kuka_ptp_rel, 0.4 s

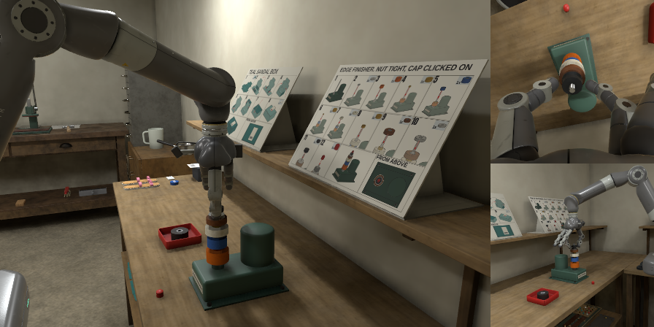R joints -17 20 2 92 -23 79 -70, 581 174 229, 0 0 -100, 39 92 0, 47, tips 0 -36 176, 30 125 157, 0 34 178, -30 124 157. Torso joints 706. Camera 264 -660 543, 42 88 -23, 90 -43 0

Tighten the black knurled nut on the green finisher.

PTP_REL {A1 5.46, A2 0.21, A3 7.17, A4 -0.12, A5 -3.20, A6 0.53, A7 -41.20}
GRIP(47.6)
